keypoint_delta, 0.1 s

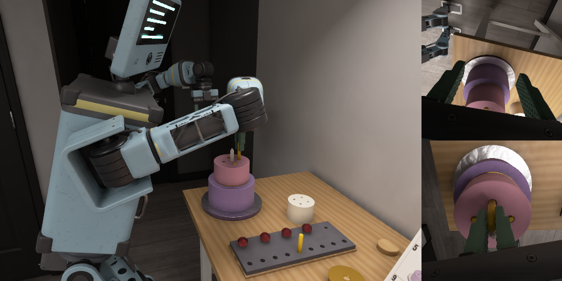R 105 383 1026, 0 100 0, 49 0 -87, 11. L -24 322 1244, 4 99 -15, 96 0 29, 70. Base. Camera 1478, 0 33 95, 100 1 0

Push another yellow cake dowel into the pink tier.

R500503500502499496498499504 B500500500
